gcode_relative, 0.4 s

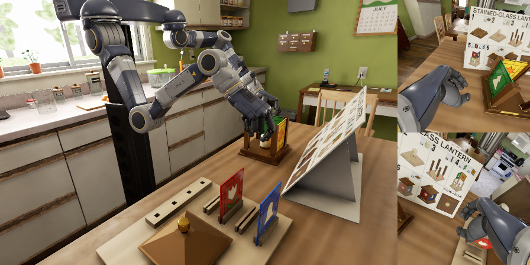R 608 -183 185, 5 15 -99, 98 -20 2, 24, tips 15 28 124, 24 66 125, 6 67 125, -10 40 66, -21 38 60. L 551 244 98, 15 -66 -73, -98 -22 1, 16, tips 15 -31 124, 21 -62 126, 4 -62 125, -12 -63 122, -28 -65 109. Base. Camera 751 -760 439, -47 80 -39, 87 49 -5

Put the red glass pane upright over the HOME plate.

T1 G91 G1 X-11.6 Y-90.5 Z-4.9 A0.7 B0.7 C-1.2 S23.7
T2 G91 G1 X0.0 Y0.0 Z0.0 A0.0 B0.0 C0.0 S15.6
